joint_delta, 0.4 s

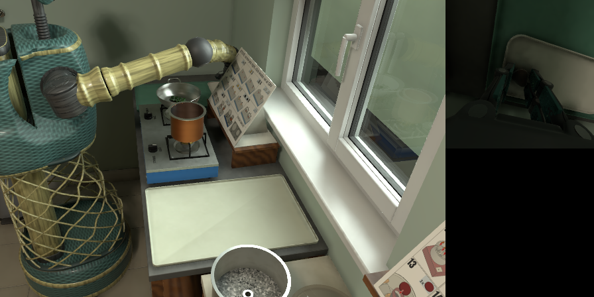R joints 105 6 54 65 -59 -67 62, 907 65 37, 0 1 -100, 25 97 1, 31. Torso joints 556. Base. Camera -41 -1590 1006, 40 72 -57, 89 -46 5

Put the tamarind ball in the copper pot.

R511502500505506495500498 B500500500
